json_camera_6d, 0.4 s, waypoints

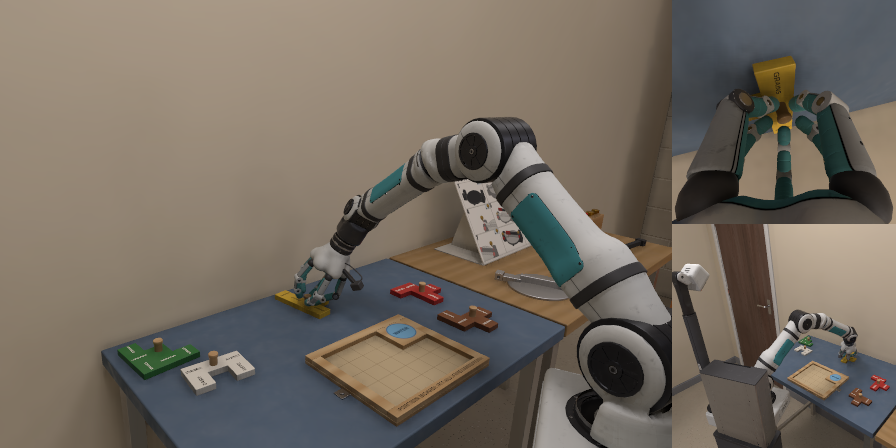R -67 176 1213, -51 79 33, -84 -54 0, 31, tips 0 -23 146, 22 -7 147, 14 19 146, -14 19 146, -22 -7 147. Base. Camera 561, 3 -96 -29
{"arm": {"position": [-0.067, 0.176, 1.213], "rotation": [-0.184, 0.278, -0.943, -0.841, -0.542, 0.004], "gripper": 0.031, "thumb": [0.000, -0.023, 0.146], "index": [0.022, -0.007, 0.147], "middle": [0.014, 0.019, 0.146], "ring": [-0.014, 0.019, 0.146], "little": [-0.022, -0.007, 0.147]}, "base": [0.000, 0.000, 0.000]}

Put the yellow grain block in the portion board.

{"arm": {"position": [-0.067, 0.178, 1.214], "rotation": [-0.183, 0.278, -0.943, -0.841, -0.542, 0.004], "gripper": 0.021, "thumb": [0.000, -0.018, 0.146], "index": [0.017, -0.006, 0.147], "middle": [0.011, 0.015, 0.146], "ring": [-0.011, 0.015, 0.146], "little": [-0.017, -0.006, 0.147]}, "base": [0.000, 0.000, 0.000]}
